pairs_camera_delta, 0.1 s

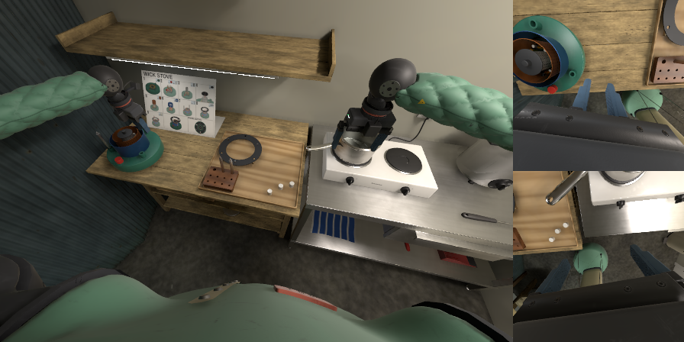R 306 -79 600, 0 60 80, 100 7 -5, 110. L -458 -174 777, 5 50 86, 88 39 -28, 28. Base. Camera 1556, 0 -60 -80

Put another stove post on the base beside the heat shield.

R: position x=+0 y=+0 z=+0 | L: position x=+53 y=+16 z=+5 rotation rx=+1.2 ry=-1.4 rz=-2.7 | base forward=+0 left=+0 turn_left=+0.0
